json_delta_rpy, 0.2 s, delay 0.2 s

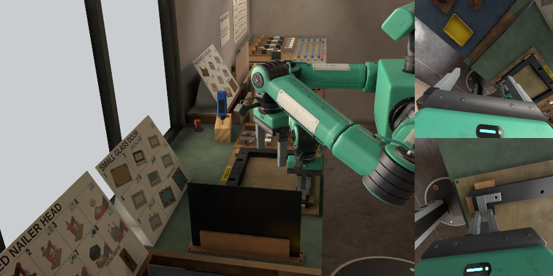R 383 146 35, 0 0 -100, 100 0 0, 17. L 462 421 308, -1 0 -100, 56 -83 0, 110. Base. Camera 342 1461 821, 25 -88 -41, -97 -25 -6

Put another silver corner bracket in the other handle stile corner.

{"right": {"position": {"x": 0.0, "y": -0.8, "z": 3.1}, "grip": 0.31}}
